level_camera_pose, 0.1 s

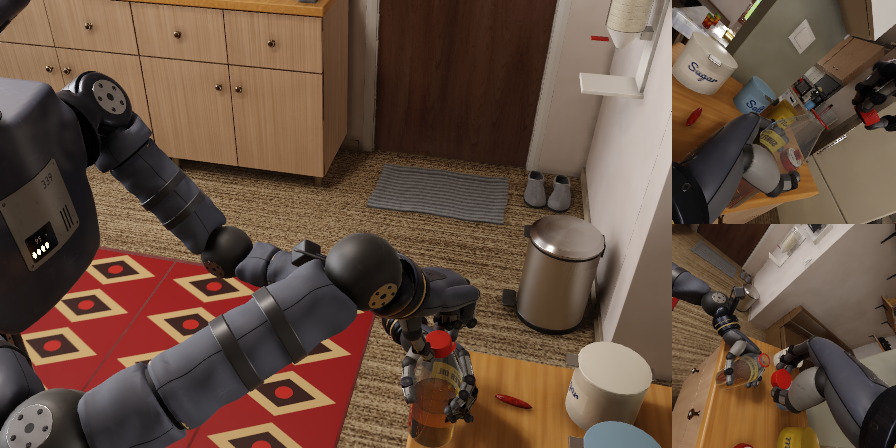R 122 576 572, 22 98 -1, 62 -13 77, 25, tips 15 27 124, 24 66 125, 7 67 125, -10 43 56, -22 42 50. L 135 711 594, -24 7 -97, -97 0 25, 41, tips 15 -14 123, 21 -73 124, 5 -67 125, -12 -72 121, -27 -94 107. Camera 1714, 0 58 82, 100 0 0
R530644393522598499562487577025t500500500i500500500m500500500r500500500l500500500 L534678399476507403403500525041t500500500i500500500m500500500r500500500l500500500

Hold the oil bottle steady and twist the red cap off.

R526643385536593498563477574009t501511498i499496499m500494498 L534678399476507403403500525060t500511501i500487501m500483500r500488500l500491496
